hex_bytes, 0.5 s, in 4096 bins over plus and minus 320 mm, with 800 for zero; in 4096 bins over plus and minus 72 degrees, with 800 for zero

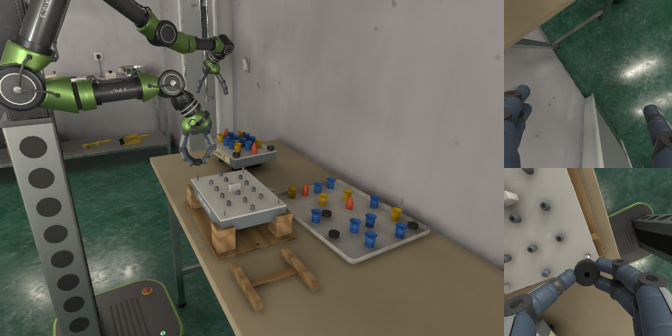R -166 369 950, -3 100 -1, -98 -3 -17, 19, tips 0 -21 145, 12 17 147, -12 13 146. L -203 294 1728, -1 100 0, -98 -1 18, 126, tips 0 75 145, 12 -74 147, -12 -74 147. Base. Camera 535, 0 38 92, 100 -1 0

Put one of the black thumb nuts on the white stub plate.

7F48039047D8836801F77800800800800800800800800800800800800800800800000800800800800800800800800800800800800
